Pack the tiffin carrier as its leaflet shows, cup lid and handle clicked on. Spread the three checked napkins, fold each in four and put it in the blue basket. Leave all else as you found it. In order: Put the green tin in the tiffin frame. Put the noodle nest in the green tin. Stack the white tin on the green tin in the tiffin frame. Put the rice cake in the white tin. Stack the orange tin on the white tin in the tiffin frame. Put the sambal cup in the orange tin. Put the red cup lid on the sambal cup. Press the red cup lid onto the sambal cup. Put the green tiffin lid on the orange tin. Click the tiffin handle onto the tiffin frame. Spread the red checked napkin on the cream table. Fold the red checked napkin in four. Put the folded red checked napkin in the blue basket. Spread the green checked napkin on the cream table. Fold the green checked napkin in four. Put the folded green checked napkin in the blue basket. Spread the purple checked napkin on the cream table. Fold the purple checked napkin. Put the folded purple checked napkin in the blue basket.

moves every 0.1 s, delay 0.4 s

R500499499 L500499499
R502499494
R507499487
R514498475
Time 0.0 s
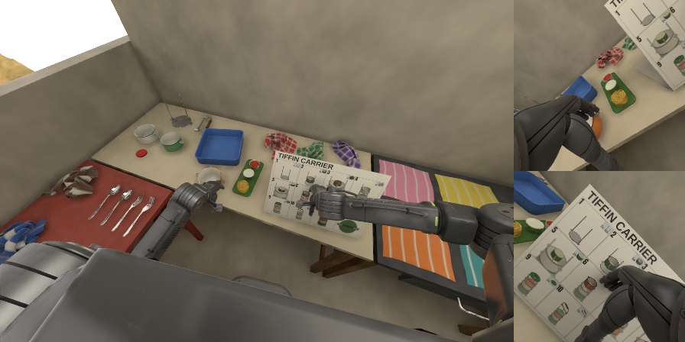C553 R547649326500600500522500598080t513490603i518589604m503590605r489590602l476588586e604575271 L456652332500600500478500402081t513510603i518411604m503410605r489410602l476412586e411620246 E512553

R520497464
R525496456
R526496452e525491459
R527497451e524489456
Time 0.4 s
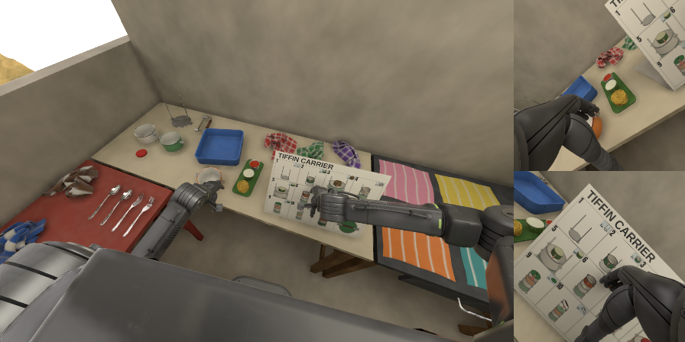C553 R549648322500600500522500598080t513490603i518589604m503590605r489590602l476588586e607575268 L456652332500600500478500402081t513510603i518411604m503410605r489410602l476412586e411620246 E512553

R526497452e522487455
R526497452
R526496452
R527496451
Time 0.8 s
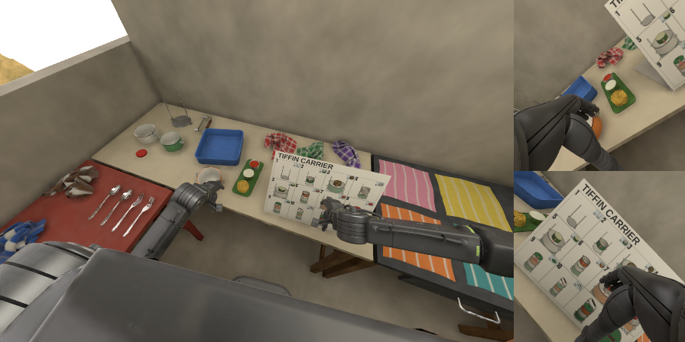C553 R557647308500600500522500598080t513490603i518589604m503590605r489590602l476588586e615572255 L456652332500600500478500402081t513510603i518411604m503410605r489410602l476412586e411620246 E512553

R527496451
R527497451
R526497452
R526496452
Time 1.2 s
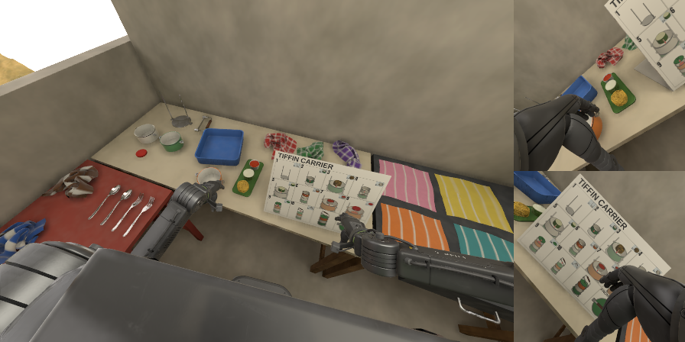C553 R566646292500600500522500598080t513490603i518589604m503590605r489590602l476588586e621567238 L456652332500600500478500402081t513510603i518411604m503410605r489410602l476412586e411620246 E512553

R526496452
R523496457 L499500499
R519497464
R513498475
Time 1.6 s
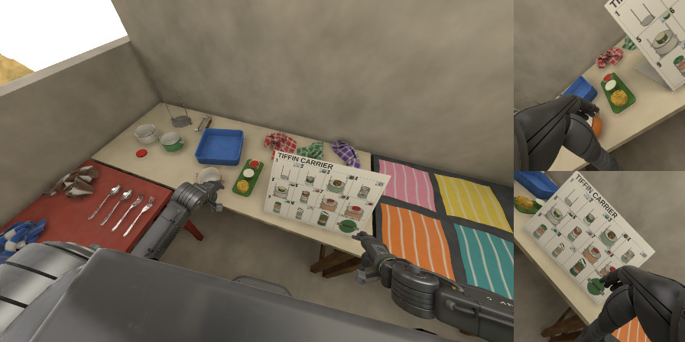C553 R575645276500600500522500598080t513490603i518589604m503590605r489590602l476588586e623560218 L456652332500600500478500402081t513510603i518411604m503410605r489410602l476412586e411620247 E512553

hold
hold
hold
hold
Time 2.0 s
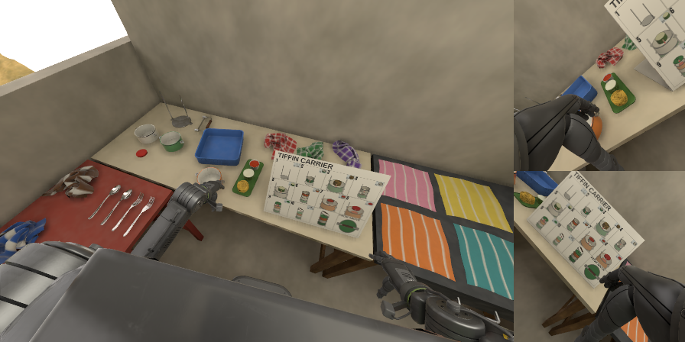C553 R582644264500600500522500598080t513490603i518589604m503590605r489590602l476588586e620551203 L456652332500600500478500402081t513510603i518411604m503410605r489410602l476412586e411620247 E512553

hold
hold
hold
hold
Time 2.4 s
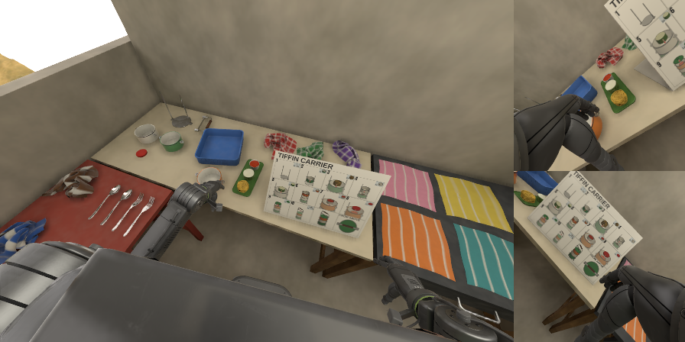C553 R583644262500600500522500598080t513490603i518589604m503590605r489590602l476588586e619550201 L456652332500600500478500402081t513510603i518411604m503410605r489410602l476412586e411620247 E512553

R498499499
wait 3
E503499
E520496
E549490
E584482
E613475
E631471
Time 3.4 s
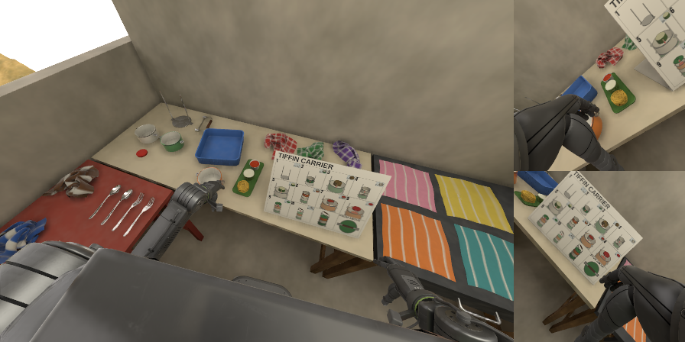C553 R583644260500600500524500597080t513490603i518589604m503590605r489590602l476588586e619550199 L458652333500600500476500403081t513510603i518411604m503410605r489410602l476412586e411621248 E514553

E634471
E622474
E594480
E558487
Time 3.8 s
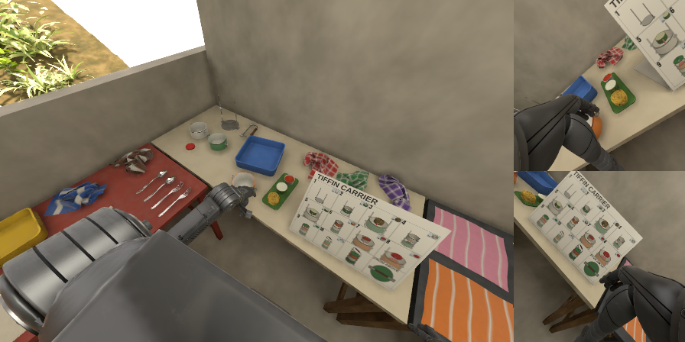C548 R586646221500600500561500579080t513490603i518589604m503590605r489590602l476588586e594552151 L501654338500600500439500421081t513510603i518411604m503410605r489410602l476412586e424622280 E537548

hold
hold
hold
hold
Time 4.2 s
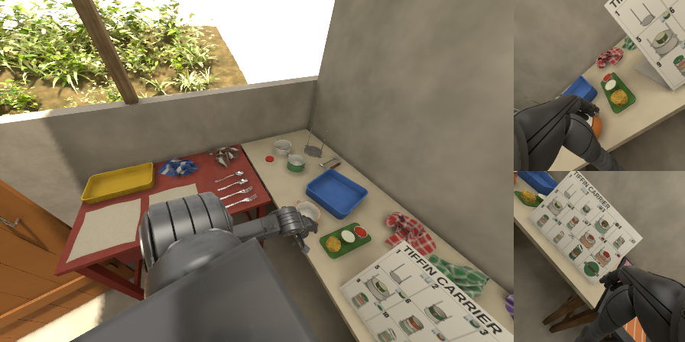C542 R572647181500600500589500545080t513490603i518589604m503590605r489590602l476588586e549553115 L546656324500600500411500455081t513510603i518411604m503410605r489410602l476412586e451624304 E563542

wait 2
E499501
E488501
E467501
E439502
E410502
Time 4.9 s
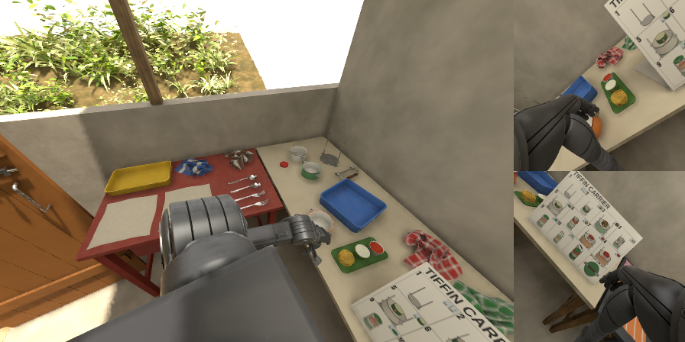C542 R571648179500600500591500542080t513490603i518589604m503590605r489590602l476588586e545553113 L549656322500600500409500458081t513510603i518411604m503410605r489410602l476412586e454624306 E565542

E383503
E361504
E343504
E332505
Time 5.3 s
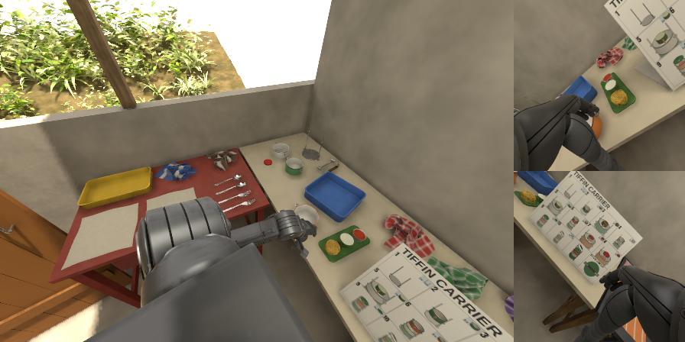C542 R580647196500600500580500560080t513490603i518589604m503590605r489590602l476588586e568553126 L529656331500600500420500440081t513510603i518411604m503410605r489410602l476412586e440624296 E553542

E328505
E330505
E339504
E354504
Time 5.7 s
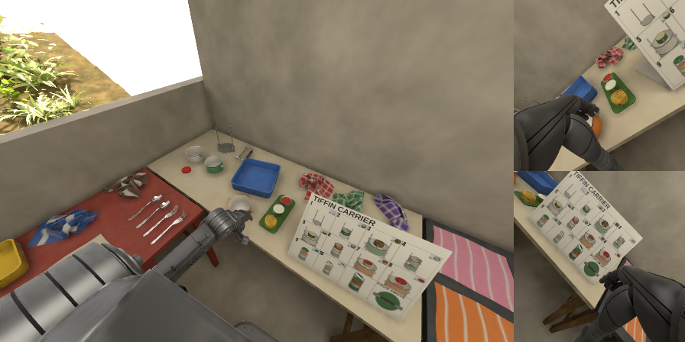C543 R585647253500600500529500596080t513490603i518589604m503590605r489590602l476588586e617553190 L464655333500600500471500404081t513510603i518411604m503410605r489410602l476412586e412623251 E517543

E376503
E402503
E432502
E461501
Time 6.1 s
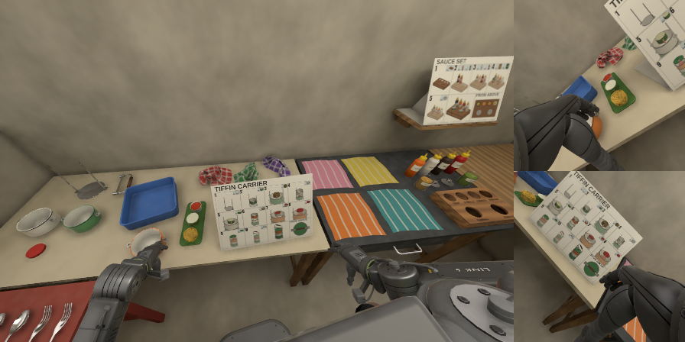C544 R549647306500600500461500592080t513490603i518589604m503590605r489590602l476588586e615553279 L406655289500600500539500408081t513510603i518411604m503410605r489410602l476412586e419623193 E476544

hold
hold
hold
hold
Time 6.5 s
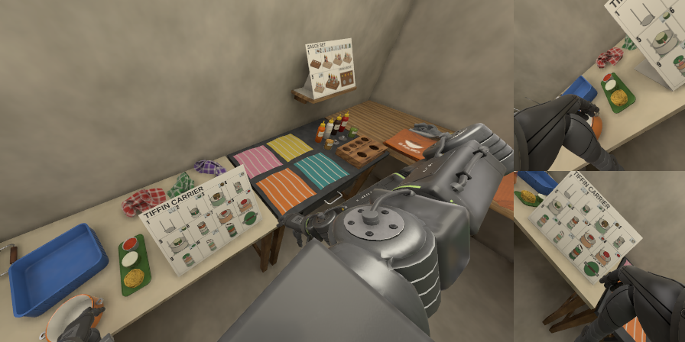C545 R520647321500600500431500573080t513490603i518589604m503590605r489590602l476588586e591552318 L391655255500600500569500427081t513510603i518411604m503410605r489410602l476412586e437623170 E456545

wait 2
R509499496
R520499493
R534498487
R545496482e517470471
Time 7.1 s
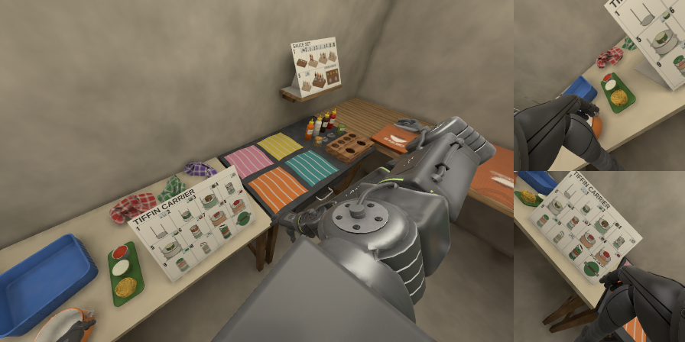C545 R518647321500600500430500571080t513490603i518589604m503590605r489590602l476588586e589552320 L391655252500600500570500429081t513510603i518411604m503410605r489410602l476412586e438623168 E455545

R552495478e515465469
R555495477e509464473
R555496478e504465480
R555495478e498467488
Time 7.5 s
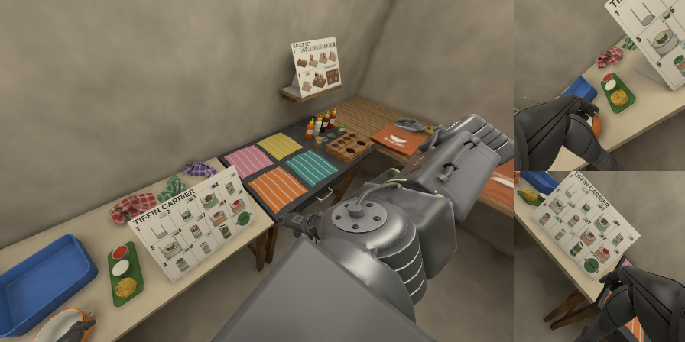C545 R527646318500600500430500571080t513490603i518589604m503590605r489590602l476588586e593547313 L391655252500600500570500429081t513510603i518411604m503410605r489410602l476412586e438623168 E455545

R554495478e493473498
R552495479e491479505
R545496482e490488511
R535497485e491494513
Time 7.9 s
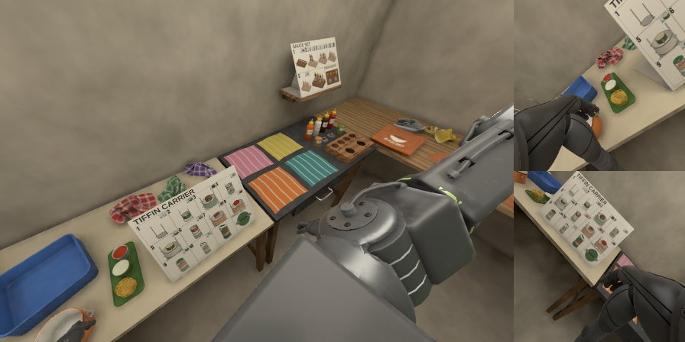C545 R545645311500600500430500571080t513490603i518589604m503590605r489590602l476588586e595535306 L391655252500600500570500429081t513510603i518411604m503410605r489410602l476412586e438623169 E455545

R521498491e493498510
R510499495
hold
hold
